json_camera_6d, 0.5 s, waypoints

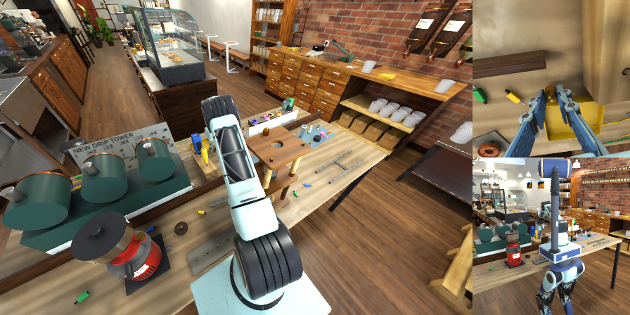R -142 -57 1003, -14 58 81, -77 45 -45, 21. Base. Head -32 45. Camera 723, 0 -71 -71
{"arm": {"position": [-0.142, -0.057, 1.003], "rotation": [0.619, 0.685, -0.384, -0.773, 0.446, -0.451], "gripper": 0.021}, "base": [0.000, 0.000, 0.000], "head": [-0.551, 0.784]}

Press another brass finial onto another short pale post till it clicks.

{"arm": {"position": [-0.071, -0.169, 0.854], "rotation": [0.722, 0.618, -0.312, -0.672, 0.518, -0.529], "gripper": 0.012}, "base": [0.000, 0.000, 0.000], "head": [-0.551, 0.784]}
